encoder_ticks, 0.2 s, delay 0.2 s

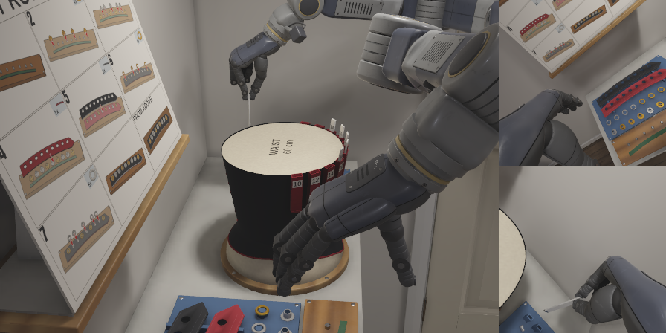R joints 55 86 -80 75 74 -58 6, 639 -325 280, 10 -8 -99, 97 23 8, 0, tips 15 37 125, 17 49 125, 7 44 68, -10 40 60, -21 40 54. L joints -14 101 72 106 -68 -104 -86, 430 392 363, 0 0 -100, -100 0 0, 96, tips 15 12 123, 21 -106 124, 4 -106 125, -13 -107 122, -28 -104 102. Torso joints 622. Base. Camera 445 861 728, 14 -87 -46, -99 -14 -5
2673,3030,1141,2902,2888,1386,2118,0,15,37,125,17,49,125,7,44,68,-10,40,60,-21,40,54,1886,3197,2867,3258,1276,861,1067,96,15,12,123,21,-106,124,4,-106,125,-13,-107,122,-28,-104,102,622,0,0,2048

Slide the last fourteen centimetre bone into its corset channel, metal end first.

2633,3100,1279,2797,3146,1213,1722,0,16,51,120,18,41,122,7,44,64,-10,41,57,-21,40,52,1886,3197,2867,3258,1276,861,1067,96,15,12,123,21,-106,124,4,-106,125,-13,-107,122,-28,-104,102,621,0,0,2048
